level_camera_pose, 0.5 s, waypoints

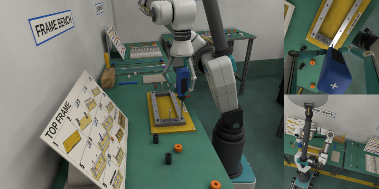R 130 351 692, 0 100 0, 100 0 3, 39, tips 0 -21 197, 24 14 199, -25 15 199. Base. Camera 510, -3 46 89, 100 7 0
R533588423500600500600500503039t500500500i500500500m500500500 B500500500

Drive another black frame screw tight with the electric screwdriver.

R533589423500600500600500503024t499503500i474494492m529494491
